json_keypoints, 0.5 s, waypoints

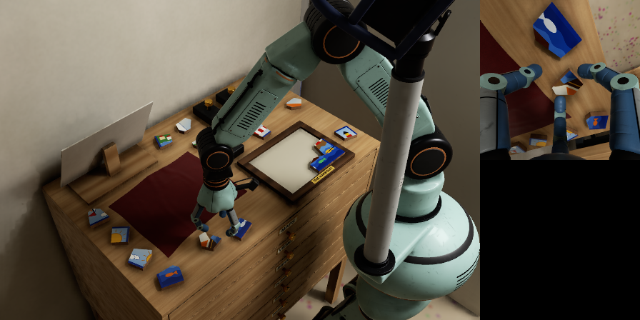R 270 365 52, 0 -1 -100, -52 85 -1, 53, tips 0 -35 147, 30 17 146, -30 17 147. Base. Camera -338 895 1027, 52 -51 -69, -70 -71 0
{"arm": {"points": [270.5, 366.1, 171.7, 289.1, 333.6, 52.0, 250.9, 395.7, 51.4], "thumb": [0.0, -34.7, 146.6], "index": [29.9, 17.0, 146.4], "middle": [-29.6, 17.3, 146.5]}, "base": [0.0, 0.0, 0.000]}

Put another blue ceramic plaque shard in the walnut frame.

{"arm": {"points": [269.5, 399.4, 163.4, 288.2, 367.8, 43.4, 249.8, 430.2, 43.4], "thumb": [0.0, -34.2, 146.7], "index": [30.3, 17.2, 146.4], "middle": [-29.4, 17.1, 146.4]}, "base": [-0.1, -0.1, 0.000]}
